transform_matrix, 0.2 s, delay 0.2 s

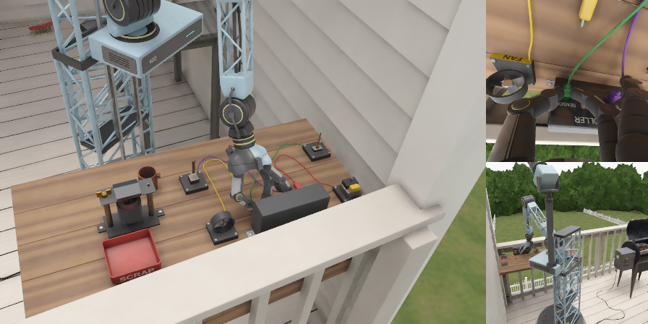R 680 -253 924, 41 -20 -89, 46 89 1, 7, tips 0 -17 174, 30 102 173, 0 14 176, -30 95 176. Camera 1028 -1057 1937, -32 64 -70, 86 51 7
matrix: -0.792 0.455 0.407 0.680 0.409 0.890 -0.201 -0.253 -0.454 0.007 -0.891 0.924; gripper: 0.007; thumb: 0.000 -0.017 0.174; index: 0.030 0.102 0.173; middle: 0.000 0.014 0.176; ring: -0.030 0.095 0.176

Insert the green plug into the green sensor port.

matrix: -0.782 0.473 0.405 0.681 0.424 0.881 -0.210 -0.253 -0.457 0.008 -0.890 0.925; gripper: 0.028; thumb: 0.000 -0.027 0.176; index: 0.030 0.125 0.157; middle: 0.000 0.026 0.178; ring: -0.030 0.125 0.157
